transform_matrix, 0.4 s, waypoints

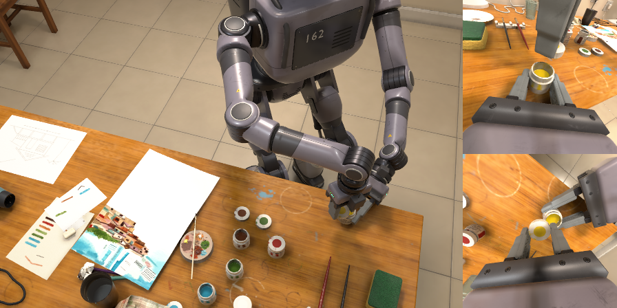R 564 -200 82, 0 0 -100, 4 100 0, 42. L 559 -166 19, 31 -89 -34, -94 -33 1, 43. Camera 936 -654 1055, -55 23 -80, 44 90 -4
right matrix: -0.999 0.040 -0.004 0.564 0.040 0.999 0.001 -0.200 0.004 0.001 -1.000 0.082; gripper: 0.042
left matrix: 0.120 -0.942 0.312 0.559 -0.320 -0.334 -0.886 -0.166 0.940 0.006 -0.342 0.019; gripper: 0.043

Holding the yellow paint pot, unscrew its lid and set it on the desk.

right matrix: -0.948 0.319 -0.004 0.567 0.319 0.948 0.003 -0.238 0.005 0.002 -1.000 0.068; gripper: 0.032
left matrix: 0.120 -0.942 0.313 0.559 -0.320 -0.335 -0.886 -0.166 0.940 0.006 -0.342 0.020; gripper: 0.033
